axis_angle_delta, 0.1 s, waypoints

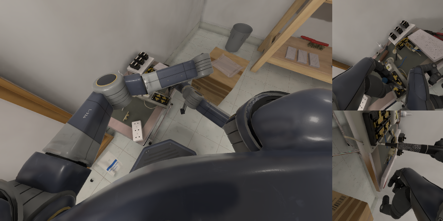R 490 -270 522, 52 -62 -59, 77 64 0, 13, tips 18 27 106, 18 67 108, 7 44 74, -10 40 66, -21 39 59. L 440 -156 608, 2 7 -100, -78 -62 -5, 5, tips 15 -36 124, 23 -55 125, 7 -58 125, -10 -43 56, -22 -42 51. Camera 91 -21 1083, 42 -13 -90, -31 -95 0

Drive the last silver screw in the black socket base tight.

right position: -0.1 0.1 0.1; rotation: -0.07 0.12 -0.99 0.9; gripper: 1.4; thumb: 0.0 0.0 0.0; middle: 0.0 0.0 0.0; ring: 0.0 0.0 0.0; little: 0.0 0.1 -0.1
left position: 0.0 0.1 -0.2; rotation: 0.00 0.01 -1.00 21.5; gripper: 0.0; thumb: 0.2 -1.2 -0.4; index: -0.1 0.5 -0.1; middle: -0.1 0.8 -0.4; ring: 0.1 0.1 0.0; little: 0.1 0.1 0.1
